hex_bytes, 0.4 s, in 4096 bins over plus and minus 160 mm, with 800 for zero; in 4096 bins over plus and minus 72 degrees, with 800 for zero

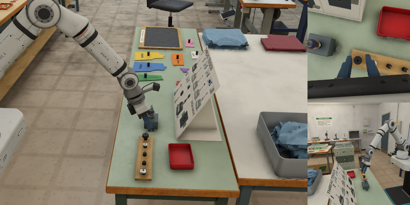R 0 784 1174, 35 93 9, 28 -1 -96, 31. Base. Camera 877, 2 50 86, 100 -3 0

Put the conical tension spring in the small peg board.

A344576F68417FB759B8F800800800
